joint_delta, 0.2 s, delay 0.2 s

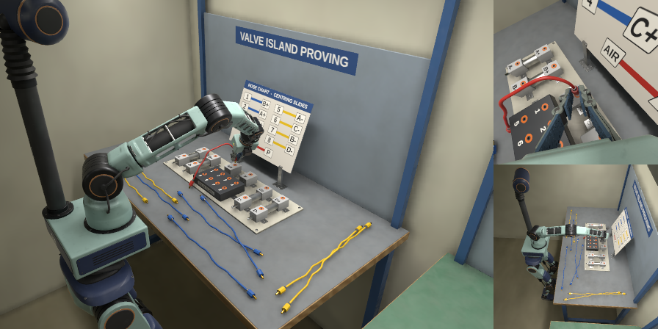R joints 19 63 41 76 5 35 -78, 684 226 97, 20 62 -76, 96 -30 1, 16. Torso joints 421. Base. Camera -257 -981 899, 56 67 -48, 77 -63 2

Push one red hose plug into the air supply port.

R509519509504501484482484 B500500500
